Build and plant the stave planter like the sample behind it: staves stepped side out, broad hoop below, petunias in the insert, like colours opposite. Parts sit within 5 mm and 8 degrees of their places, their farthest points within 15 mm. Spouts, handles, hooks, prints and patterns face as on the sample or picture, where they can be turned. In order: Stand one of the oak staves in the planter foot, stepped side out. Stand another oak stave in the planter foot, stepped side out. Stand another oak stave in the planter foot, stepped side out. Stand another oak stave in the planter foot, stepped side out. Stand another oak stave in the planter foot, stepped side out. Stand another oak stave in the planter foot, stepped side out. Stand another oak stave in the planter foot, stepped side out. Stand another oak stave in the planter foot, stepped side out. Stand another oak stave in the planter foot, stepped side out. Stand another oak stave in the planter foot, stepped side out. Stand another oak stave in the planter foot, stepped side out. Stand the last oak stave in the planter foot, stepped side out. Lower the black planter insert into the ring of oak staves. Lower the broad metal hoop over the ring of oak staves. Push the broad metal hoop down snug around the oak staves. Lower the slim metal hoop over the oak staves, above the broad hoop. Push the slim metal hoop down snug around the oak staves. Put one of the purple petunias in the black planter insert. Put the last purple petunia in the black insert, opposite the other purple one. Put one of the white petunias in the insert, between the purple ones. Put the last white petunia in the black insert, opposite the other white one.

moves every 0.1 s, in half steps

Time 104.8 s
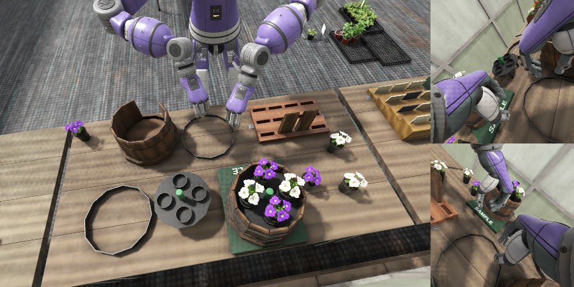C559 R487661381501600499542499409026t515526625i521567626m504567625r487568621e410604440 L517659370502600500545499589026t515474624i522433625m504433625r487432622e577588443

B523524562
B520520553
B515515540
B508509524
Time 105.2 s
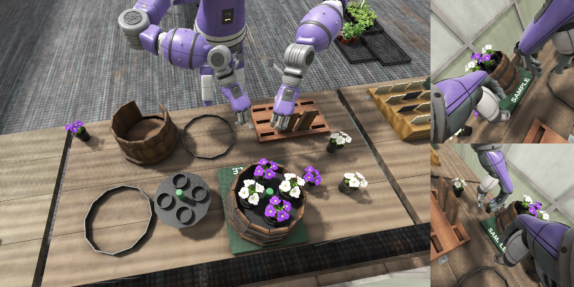C559 R520661373500600499557499418026t515526625i521567626m504567625r487568621e434604419 L552659367501600500530499595026t515474624i522433625m504433625r487432622e598588449

L494498502500500500500
hold
hold
L500500500
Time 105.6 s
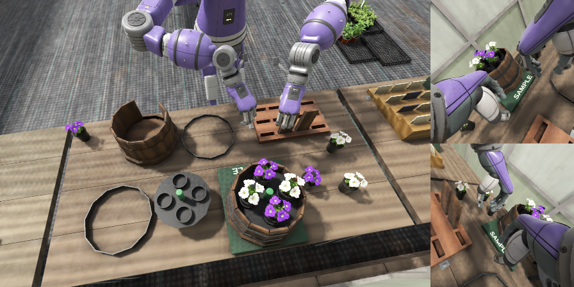C559 R522660374501600499558499418026t515526625i521567626m504567625r487568621e436604417 L554659368501600500529499596026t515474624i522433625m504433625r487432622e600589450

hold
hold
hold
hold
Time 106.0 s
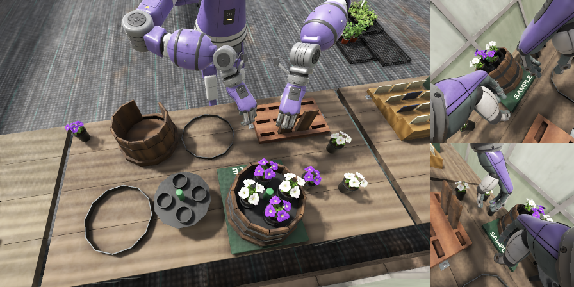C559 R522661374501600499558499418026t515526625i521567626m504567625r487568621e436604417 L554659368501600500528499596026t515474624i522433625m504433625r487432622e600588450

hold
hold
R520500505500506500500 L516490506
R542498509500512500500 L536476510
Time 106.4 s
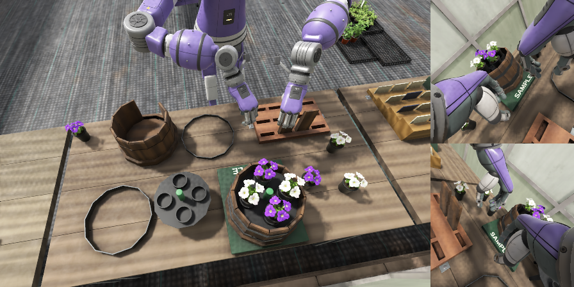C559 R525661374501600499555499417026t515526625i521567626m504567625r487568621e437604417 L556657368501600500528499596026t515474624i522433625m504433625r487432622e601588451

R571494515500516500500 L561462516
R589492518500520500500 L575454522
R597490518500524500500e603498482 L582450524e547478547
R599488519500524500500e609494489 L584448523e545478547
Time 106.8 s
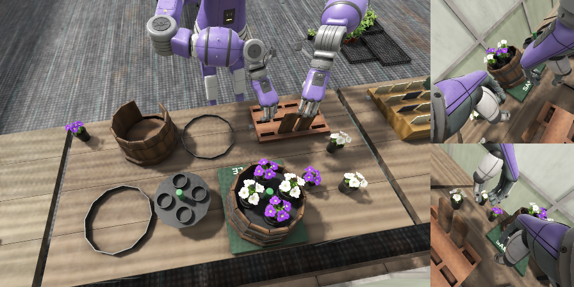C559 R544659377501600499541499409026t515526625i521567626m504567625r487568621e455605413 L573647373501600500528500596026t515474624i522433625m504433625r487432622e611584460

R595488518500522500500e610496497 L581450522e541484547
R594496521501522502500e610502506 L580452523e536488544
R595504518500524500500e613504515 L577450521
R589518518500524500500 L571456521
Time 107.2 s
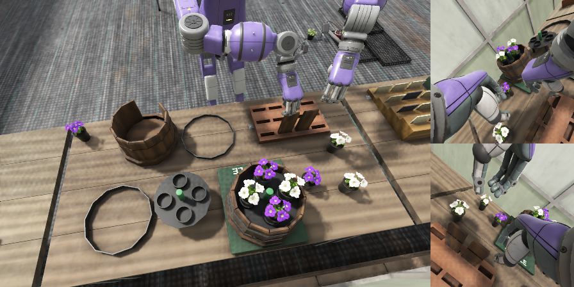C559 R565659382500600500524500403026t515526625i521567626m504567625r487568621e480605414 L590637378501600500528500596026t515474624i522433625m504433625r487432622e619581470

R567538514500520500500 L553468516
R542552509500516500500 L533480507
R520556503 L515488502
R506550500498502499500t500505500i500496500m500498500r500497500
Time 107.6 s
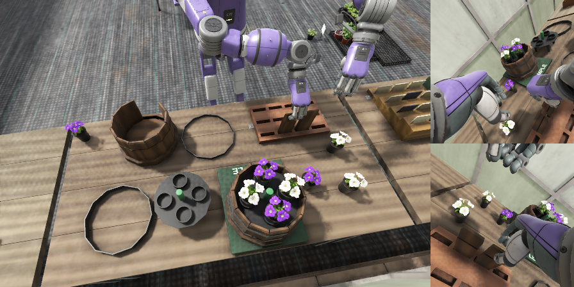C559 R573669383500600501515501401026t515527625i521567626m504567625r487567621e494611419 L596633379501600500529500596026t515474624i522433625m504433625r487432622e622581474

R500540500t500507500i500494500m500495500r500495500
R500528500i500494500r500495500
R500516500500500500500t500505500i500494500m500495500r500495500
Rt500505500i500494500m500495500r500495500
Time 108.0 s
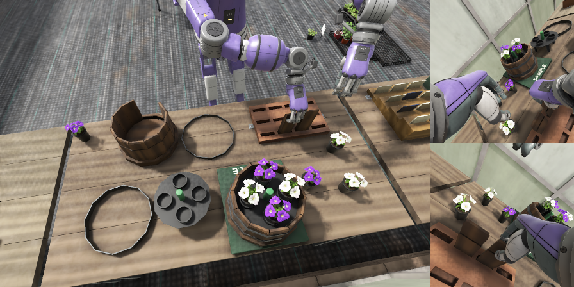C559 R573675383500600500515500401012t515534625i521560626m504561625r487561622e495614421 L596633379501600500528499596026t515474624i522433625m504433625r487432622e622581474

Rt500505500i500494500m500495500r500495500
Rt500500499i500499499m500495500r500495500
Rt500503499i500497499m499500500r500494500
Rt501511497i500494498m500499499r500499500
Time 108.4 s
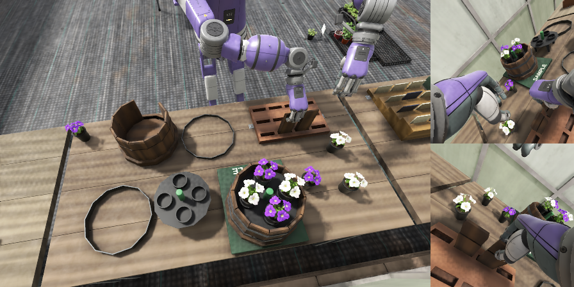C559 R573675383500600500515500401010t515533625i521558626m504558626r487556622e495614421 L596633379501600500528499596026t515474624i522433625m504433625r487432622e622581474

R500496500t501518494i499490497m500498498r500499499
R498482501t502521493i499489496m500496498r501497499
R498464499i499488496r501497499e495476491
R493450490e490466488
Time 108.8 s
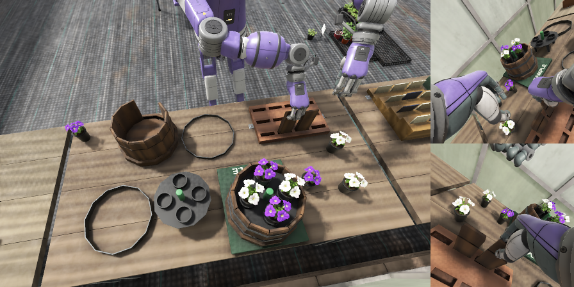C559 R572669383500600500515500401007t516536625i521558626m504558625r487557622e494612420 L596633379501600500528499596026t515474624i522433625m504433625r487432622e622581474

R485442477r500496498 L498504501500498500500
R470450455t501518493i499487495r500497499 L495520504500492500500
R456464434 L488540508500484500500
R452476429 L483562513500474500500
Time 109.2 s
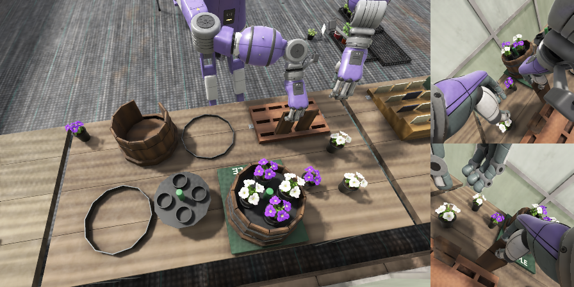C559 R565660372500600500515500401007t516536624i520558626m504557625r487556622e489607417 L595639380501600500520499598026t515474624i522433625m504432625r487432622e622581474

R456480434 L478580517500468500500e499506498
R467486451 L475586520498464501500
R478490469 L475586520499464502500
R490498488 L481582514501470502500
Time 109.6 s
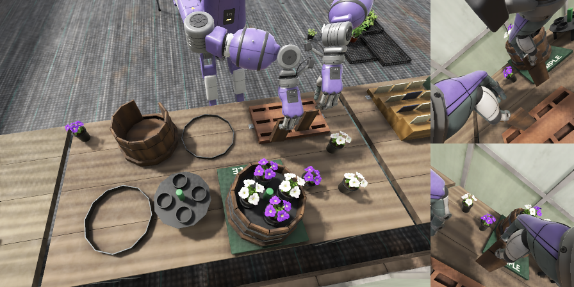C559 R559657363500600500515500401007t516536624i520558626m504557625r487556622e484605415 L589657385500600500494500600026t515474624i522433625m504432625r487432622e622585473

L488574508500476500500
L493566504498484501500
Rt500518493 L497558503t500498500i499503500m500503500r501504500e495526489
L501544502t500495500i499505500m500505500r501506500
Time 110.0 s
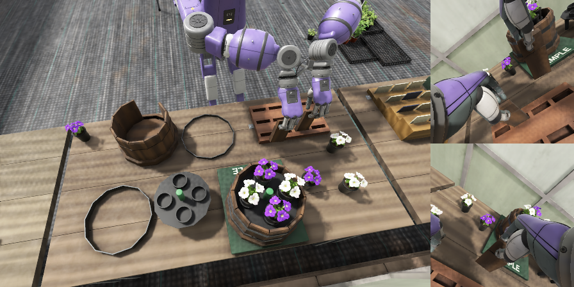C559 R559658363500600500515500401007t516536624i520558626m504557625r487556622e484605415 L588671386500600500485500599024t515473624i521434625m504434625r487434622e620592470

R500498500 L500532500i500505500m500505500r500506500
L500516500t500496500i500505500m500505500r500506499
Lt500496500i500505500m500505500r500506499
Li500505500m500505500r500506500
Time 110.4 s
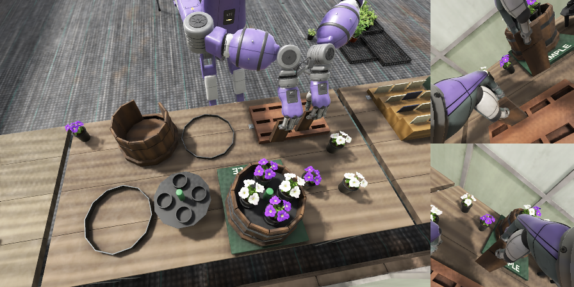C559 R559657363500600500515500401007t515536624i520558626m504557625r487556622e484605415 L588674386500600500485500599012t515468624i521441626m504441626r488442621e620594469

L500500500t500496500i500506500m500506500
Lt500501500i500506500m500506500r500505500
Rt499518494i500487495r501497499 Li500501500m500503500r500501500
L500498500t501492498i500504498m500501499r500501499
